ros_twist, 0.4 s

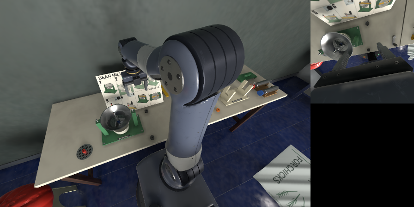R 447 63 299, 0 0 -100, 5 -100 0, 88. Base. Camera 11 127 742, 58 -22 -79, -36 -93 0

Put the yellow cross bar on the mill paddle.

twist: {linear: {x: 0.079, y: -0.228, z: 0.013}, angular: {x: 0.00, y: 0.03, z: 0.00}}
gripper: {position: 0.088}
cmd_vel: {linear: {x: 0.000, y: 0.000}, angular: {z: 0.000}}
